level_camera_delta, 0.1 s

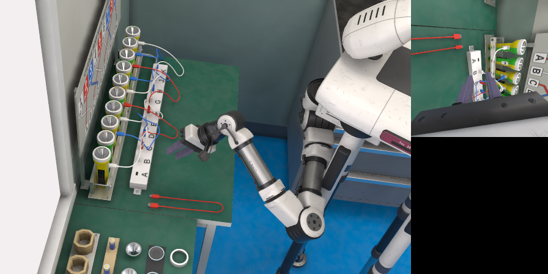R 64 1339 1101, -67 74 5, -74 -66 -11, 28. Base. Camera 2285, 9 75 66, 99 -12 0

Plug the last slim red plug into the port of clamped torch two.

R506501481466539498500
